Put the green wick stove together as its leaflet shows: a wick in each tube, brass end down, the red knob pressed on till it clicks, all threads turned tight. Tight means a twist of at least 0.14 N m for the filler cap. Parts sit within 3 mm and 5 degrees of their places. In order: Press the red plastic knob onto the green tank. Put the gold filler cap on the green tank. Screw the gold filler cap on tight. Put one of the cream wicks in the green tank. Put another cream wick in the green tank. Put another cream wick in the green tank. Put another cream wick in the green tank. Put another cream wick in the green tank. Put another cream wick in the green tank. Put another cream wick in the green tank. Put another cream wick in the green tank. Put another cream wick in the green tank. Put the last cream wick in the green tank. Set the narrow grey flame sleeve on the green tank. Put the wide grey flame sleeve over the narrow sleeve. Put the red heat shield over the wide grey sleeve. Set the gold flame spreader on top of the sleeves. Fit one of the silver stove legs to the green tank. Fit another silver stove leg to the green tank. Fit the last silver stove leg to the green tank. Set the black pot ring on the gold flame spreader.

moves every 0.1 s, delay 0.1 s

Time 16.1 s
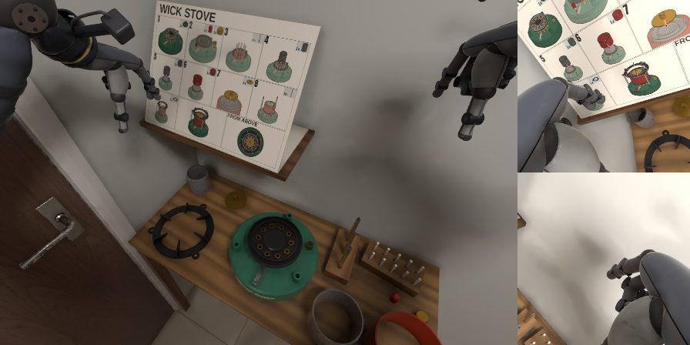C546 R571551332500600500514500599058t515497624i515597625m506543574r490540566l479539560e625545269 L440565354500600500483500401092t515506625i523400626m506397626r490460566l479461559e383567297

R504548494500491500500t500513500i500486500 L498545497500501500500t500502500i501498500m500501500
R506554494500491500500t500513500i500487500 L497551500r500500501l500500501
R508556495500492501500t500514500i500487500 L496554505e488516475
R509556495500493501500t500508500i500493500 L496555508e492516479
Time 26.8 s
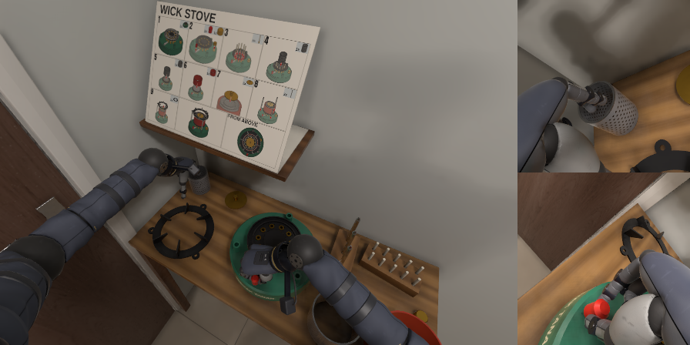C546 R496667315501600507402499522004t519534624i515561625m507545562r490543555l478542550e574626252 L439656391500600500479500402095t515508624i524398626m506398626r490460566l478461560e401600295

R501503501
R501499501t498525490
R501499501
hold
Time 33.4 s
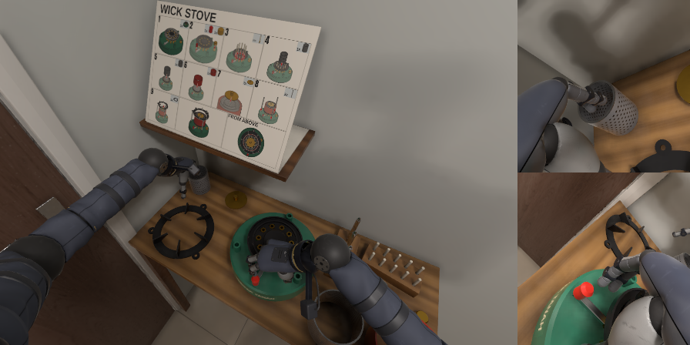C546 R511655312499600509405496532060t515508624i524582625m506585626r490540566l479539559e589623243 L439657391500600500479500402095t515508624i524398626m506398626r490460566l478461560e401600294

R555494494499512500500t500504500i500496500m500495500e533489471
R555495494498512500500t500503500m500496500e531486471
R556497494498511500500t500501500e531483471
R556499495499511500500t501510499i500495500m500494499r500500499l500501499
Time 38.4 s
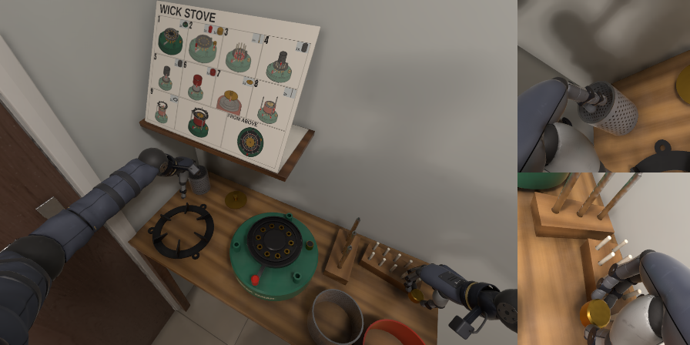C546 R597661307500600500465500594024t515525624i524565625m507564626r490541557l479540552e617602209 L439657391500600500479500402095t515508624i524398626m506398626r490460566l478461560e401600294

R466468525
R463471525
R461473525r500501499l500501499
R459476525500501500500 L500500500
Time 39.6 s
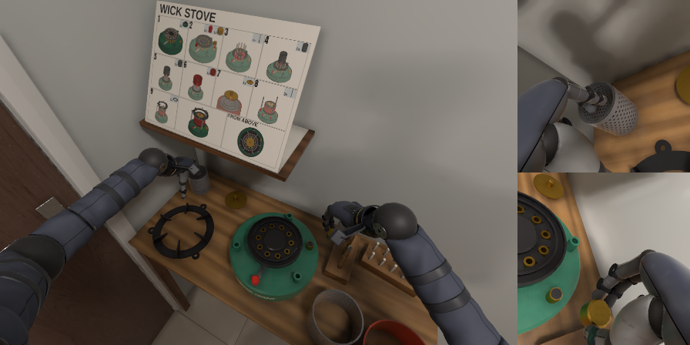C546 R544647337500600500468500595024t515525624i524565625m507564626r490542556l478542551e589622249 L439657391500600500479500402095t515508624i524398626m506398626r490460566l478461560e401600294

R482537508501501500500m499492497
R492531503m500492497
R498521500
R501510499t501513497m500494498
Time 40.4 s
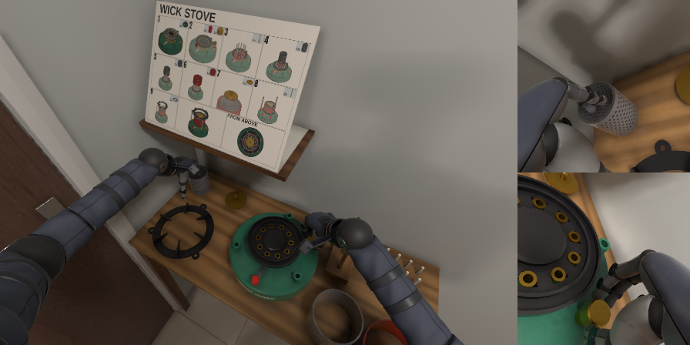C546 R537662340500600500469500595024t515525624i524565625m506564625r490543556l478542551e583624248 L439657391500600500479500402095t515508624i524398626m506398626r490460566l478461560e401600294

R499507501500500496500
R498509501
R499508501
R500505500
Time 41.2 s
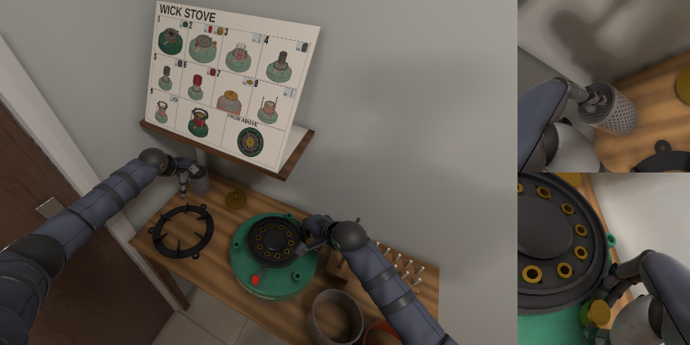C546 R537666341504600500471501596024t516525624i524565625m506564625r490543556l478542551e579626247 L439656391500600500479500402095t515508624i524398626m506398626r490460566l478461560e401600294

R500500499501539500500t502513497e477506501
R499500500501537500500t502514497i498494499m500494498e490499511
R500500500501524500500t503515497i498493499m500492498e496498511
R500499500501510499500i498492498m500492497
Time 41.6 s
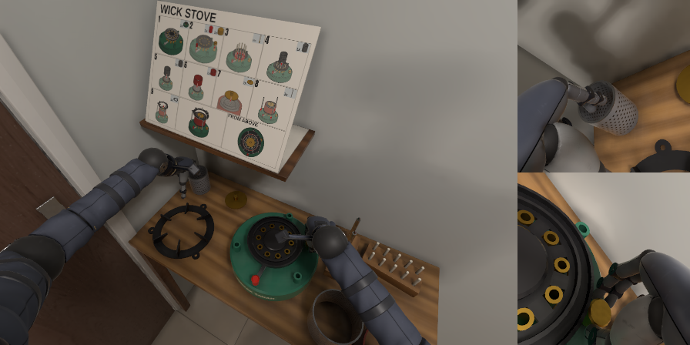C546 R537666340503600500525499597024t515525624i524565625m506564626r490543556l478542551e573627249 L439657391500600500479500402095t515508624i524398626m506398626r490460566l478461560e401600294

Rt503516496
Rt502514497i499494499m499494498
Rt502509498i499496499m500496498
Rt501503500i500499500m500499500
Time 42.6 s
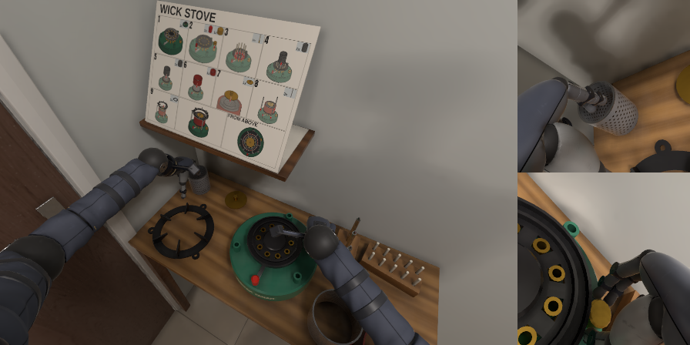C546 R537666340504600500527498596034t515520625i524570626m507569626r490543556l478542551e573627249 L439657391500600500479500402095t515508624i524398626m506398626r490460566l478461560e401600294

Rt500502500r500498506l500499503
Rr500499504l500499504
R500500500500498501500r500499503l500499503
R500501499500492501500m500500499r500500502l501498504
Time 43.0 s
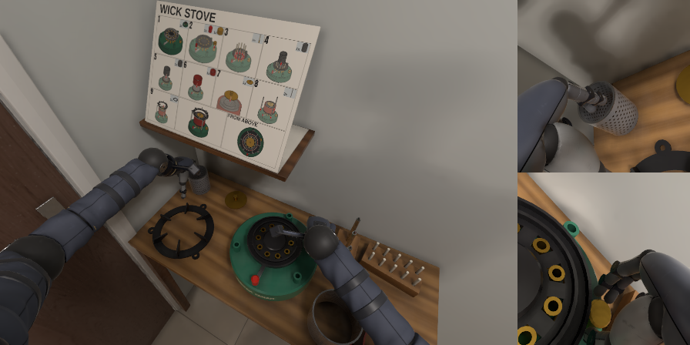C546 R537666341504600500526499597035t515522625i524572626m507572626r490541561l478540555e573627249 L439657391500600500479500402095t515508624i524398626m506398626r490460566l478461560e401600294

R499502496499485502500
R493501487499481503500r500500502l501499503
R490500480500482503500r500500502
R499501487500488502500m500497500r500500502
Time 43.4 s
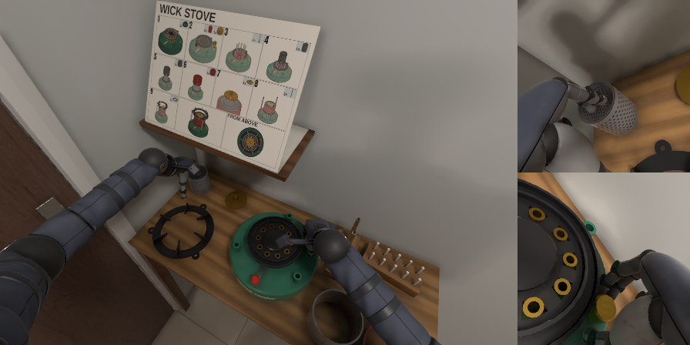C546 R535666336501600501502499600040t515522625i524574626m506581627r490541564l479539559e580626245 L439657391500600500479500402095t515508624i524398626m506398626r490460566l478461560e401600294

R511501497499494501500i499497499m500489498r500500502
R520501497i499496499m500485498
R523502496m499485497r500499501
R514502513i497489499m500487497
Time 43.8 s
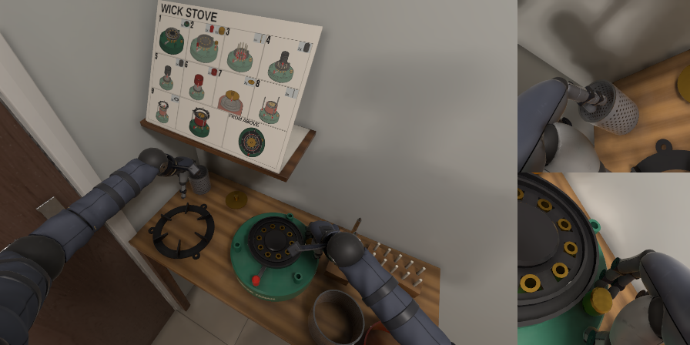C546 R541666336500600501496499600039t515522625i525582626m506571625r490541566l479539559e587624244 L439657390500600500479500402095t515508624i524398626m506398626r490460566l478461560e402600294

R502501532i497485498m500495499e492494530
R489499526m500503501
R481500507i501501500m500505501
R476500500i501504501m500505501
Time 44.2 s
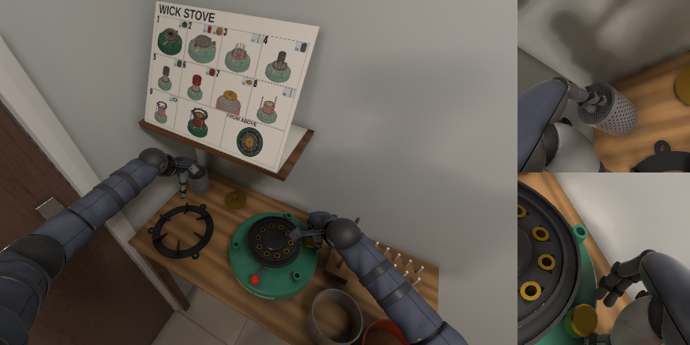C546 R539666344501600500497500600036t507517624i523568624m506569625r490540566l479539559e583623252 L439657391500600500479500402095t515508624i524398626m506398626r490460566l478461560e401600294

R476499500t510506500
R484499484t513511500 L498500500
R497499467t510515499
R511501474t503506499
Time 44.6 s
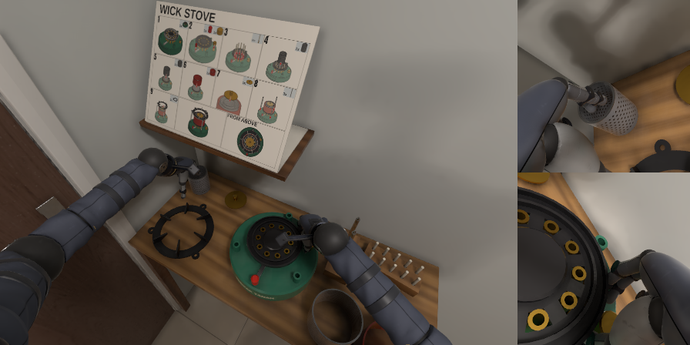C546 R533666338500600500497500600035t518523624i523573625m507575626r490540566l479539559e582625247 L439657391500600500479500402095t515508624i524398626m506398626r490460566l478461560e401600294

R519501492t498499500 L503498499
R524502496m499489498
R524502496m498487497
R515502513t499499500i498491499m499488497
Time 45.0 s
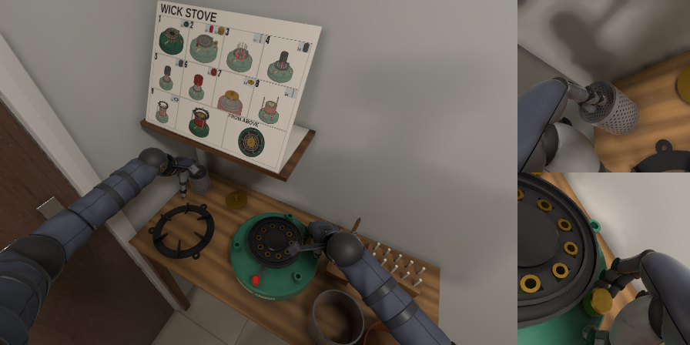C546 R541666336500600501497499600039t516523624i526582626m506572625r490540566l479539559e587624244 L439657391500600500479500402095t515508624i524398626m506398626r490460566l478461560e401600294

R503501532t499499500i498486499m500496499 L502499499
R490499525i499492499m500502501
R481500506i500499500m500504501 L498501501
R476500500t503504500i500502500m500503501
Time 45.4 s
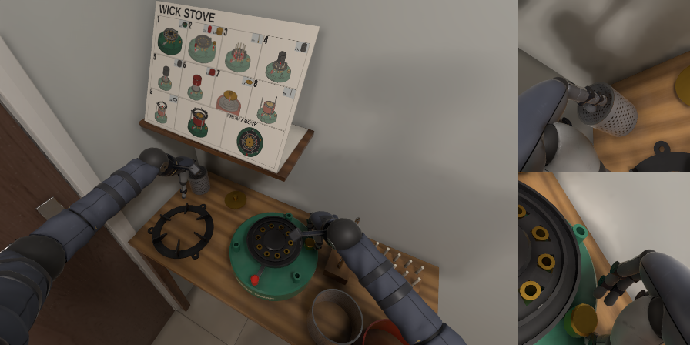C546 R539667344501600500497500600037t508518624i524569625m506570625r490540566l479539559e582623252 L439657391500600500479500402095t515508624i524398626m506398626r490460566l478461560e401600294

R475499500t508506500i500503500e487502507
R484499484t512511500 L498501499
R497499467t510514499
R511501474t503505500
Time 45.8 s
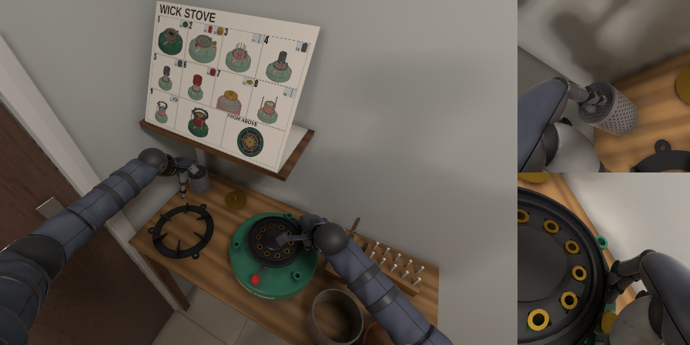C546 R534666336500600501497499600037t518524624i523574625m507579627r490540566l479539559e582625247 L439657390500600500479500402095t515508624i524398626m506398626r490460566l478461560e401600293

R519500492t498499500 L503498499
R524502496i501498500m499489497
R524502496m499487497
R515502513i498490499m500489497
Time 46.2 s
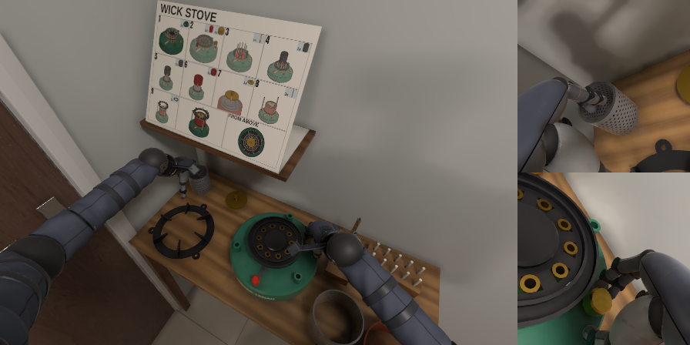C546 R541666336500600501497499600037t516523624i526580626m506570625r490540566l479539559e587624244 L439657391500600500479500402095t515508624i524398626m506398626r490460566l478461560e401600294

R503502532i497486499m500497499
R489500525m500502501
R481499506i499500500
R476499500i500503500m500503501
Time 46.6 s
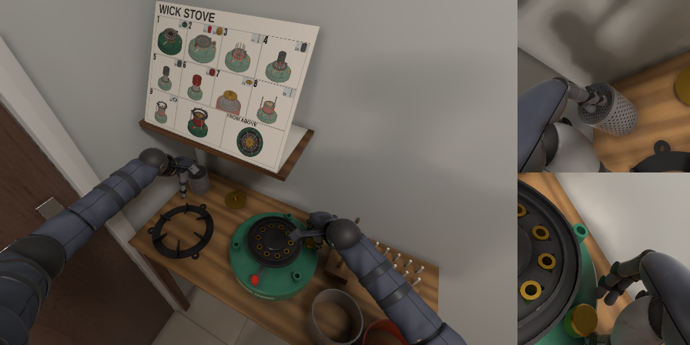C546 R539667344501600499497501600036t508518624i523569625m506570625r490540566l479539559e582623252 L439657391500600500479500402095t515508624i524398626m506398626r490460566l478461560e401600294

R475499500t509505500
R484499484t512511500 L498500500
R497499467t509514500e512504474 L497501501
R511501474t502505500
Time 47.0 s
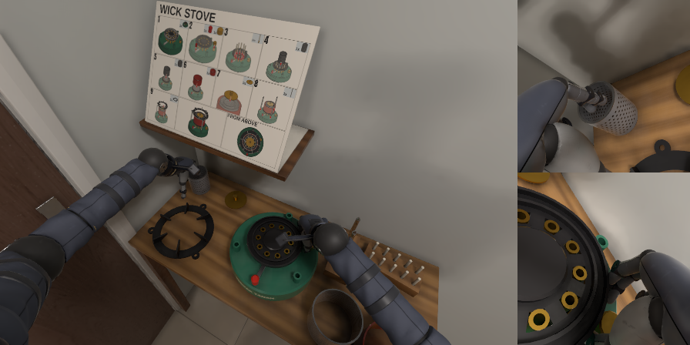C546 R533666337500600500497500600035t518523624i523572625m506575626r490540566l479539559e582625247 L439657390500600500479500402095t515508624i524398626m506398626r490460566l478461560e401600294

R519500492t498500500 L503498499
R524502496t497498500i501498500m499489498
R524502496t498498500m499487497
R515502513i498490499m499488497
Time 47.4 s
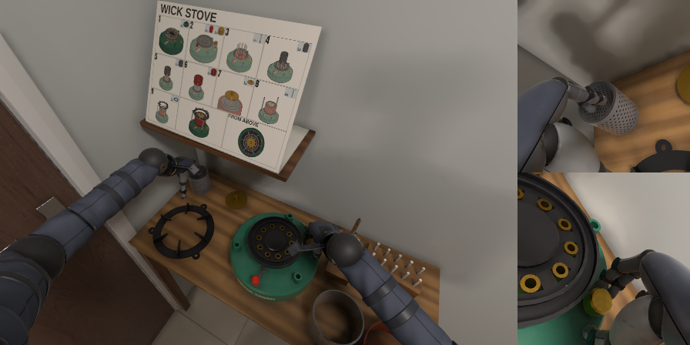C546 R541666336500600501497499600039t516523624i526582626m506572625r490540566l479539559e588623244 L439657390500600500479500402095t515508624i524398626m506398626r490460566l478461560e401600294

R503502532i497486499m500497499 L502499499
R490499525m500502501 L501500500
R481499506i500500501 L498501501
R476499501i501503500m500503501
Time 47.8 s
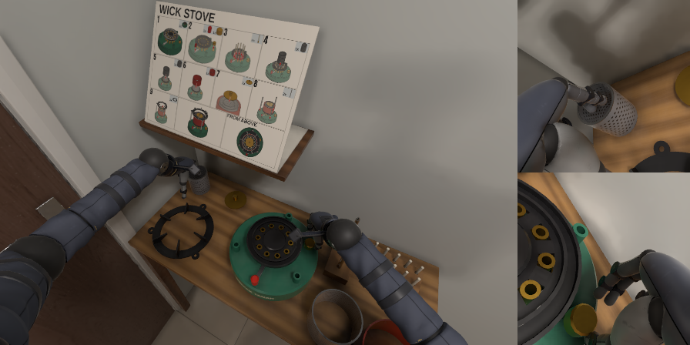C546 R539667344501600500497501600036t508518624i523569625m506570625r490540566l479539559e583623252 L439657391500600500479500402095t515508624i524398626m506398626r490460566l478461560e401600294

R475499500t508505500
R483499484t512511500
R497499467t510515499 L498502501
R511501474t503506499
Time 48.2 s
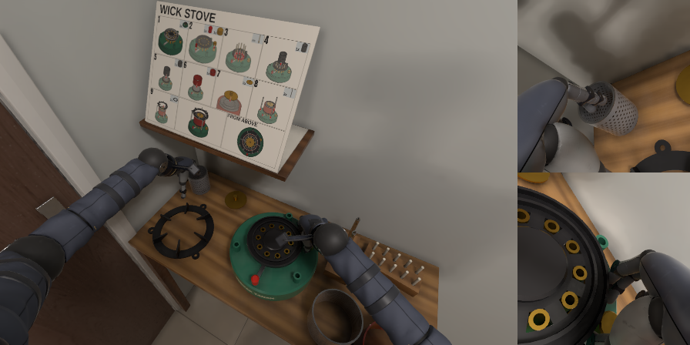C546 R533666338500600500497500600035t518523624i524573625m506574626r490540566l479539559e582625247 L439657390500600500479500402095t515508624i524398626m506398626r490460566l478461560e402600294

R519501492t498500500 L502498499
R524502495t497497501i500498500m499489498e518494496
R523501496m499487498 L501499499
R514502514i497490499m500488497 L502499499
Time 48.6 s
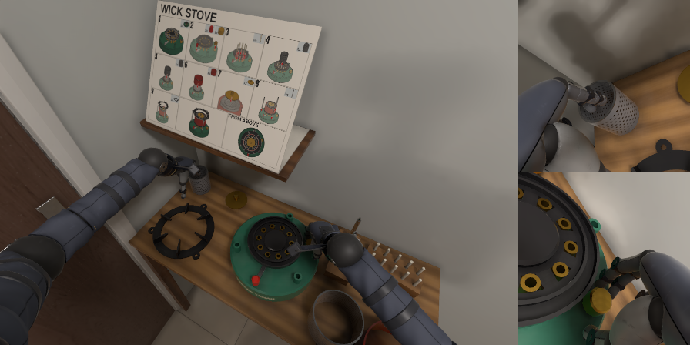C546 R541666336500600501497499600039t516522625i526582626m506572625r490540566l479539559e588623244 L439657391500600500479500402095t515508624i524398626m506398626r490460566l478461560e401600294

R503502532i497486499m500496499 L502499499
R490499525m500502500
R481499506i500499500m500504501 L498501501
R476499500i501502500
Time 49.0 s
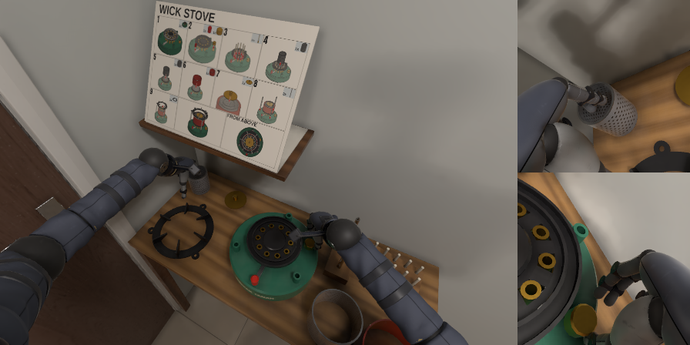C546 R539667344501600500497501600037t508517625i523569625m506570625r490540566l479539559e583623252 L439657391500600500479500402095t515508624i524398626m506398626r490460566l478461560e401600294

R475499500t508506499i501503500
R483499484t511511499 L498500500
R498499467t509514498
R511501474t502505500 L499501500
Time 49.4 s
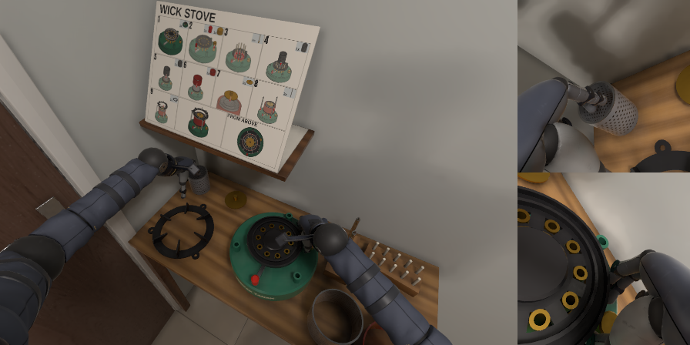C546 R533666338500600500497500600035t517523624i524573625m507574626r490540566l479539559e582625247 L439657391500600500479500402095t515508624i524398626m506398626r490460566l478461560e402600294

R519501492t499499500 L502499498
R524502495t497497501i500497500m499490498 L502498498
R524501492i499497500m498487497
R517502491i497490499m499488497 L502499500
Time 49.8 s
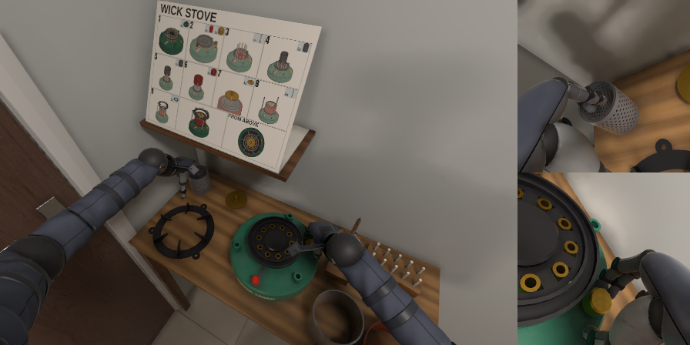C546 R541666336500600501497499600041t516522624i526584626m506573625r490540566l479539559e587624244 L439657390500600500479500402095t515508624i524398626m506398626r490460566l478461560e401600294

Ri497484499m500495499
Ri498482498m500502501
Ri499483498 L498499499
Ri500484497m500503501 L498500499
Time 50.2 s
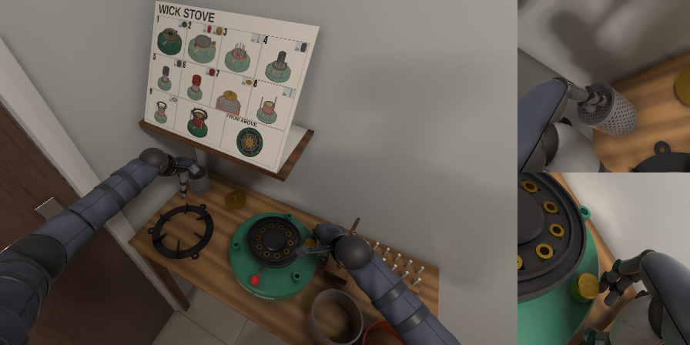C546 R543667335500600501498499600035t515522624i522574626m506570625r490540566l479539559e588623243 L439656391500600500479500402095t515508624i524398626m506398626r490460566l478461560e401600294

R495500497i500487498
Ri501491498
R495500499i501495499 L499500499
R493500514i502496499e496497516
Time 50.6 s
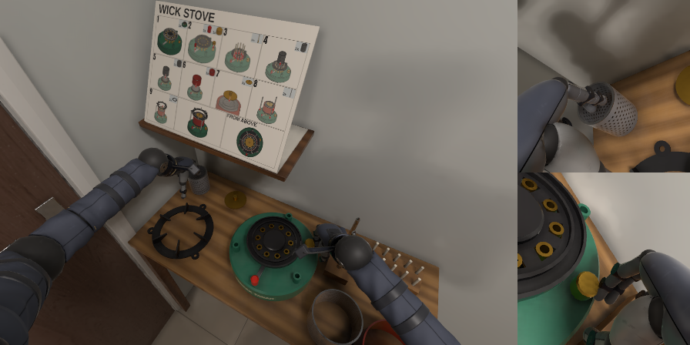C546 R543667335501600500498500600031t515522624i522566624m506571625r490540566l479539559e588623243 L439657391500600500479500402095t515508624i524398626m506398626r490460566l478461560e401600294

R490499535i502498500
R484499532i502504501
R479499512i502506501 L498501501
R478499500i500507501 L500500500
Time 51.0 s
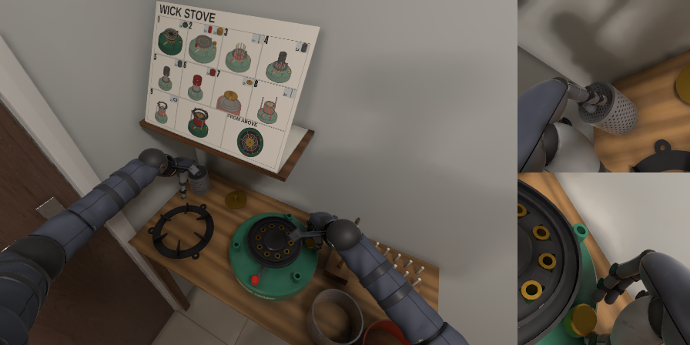C546 R538667344501600499497501600038t506515624i524566625m506571625r490540566l479539559e583623252 L439657390500600500479500402095t515508624i524398626m506398626r490460566l478461560e401600294

R476499502t509507500i500506501
R483499491t512511500
R494499470t510515499
R507501470t503508499
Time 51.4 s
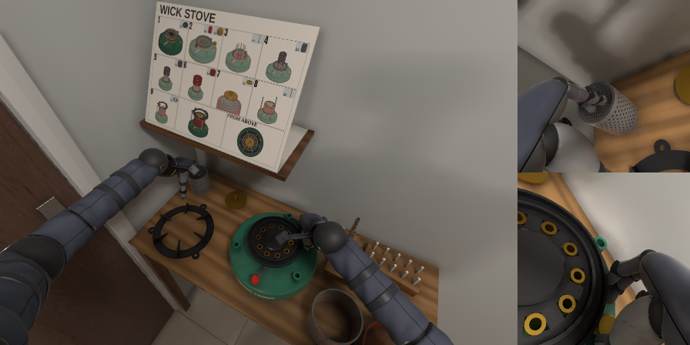C546 R534666337500600501497499600035t518525624i524573626m506577627r490540566l479539559e582625248 L439657390500600500479500402095t515508624i524398626m506398626r490460566l478461560e402600293

R516500488t498500500 L501498499
R522502495t497497501
R525501494m499487497
R521502508t499498500i497495499m499485496 L501499500
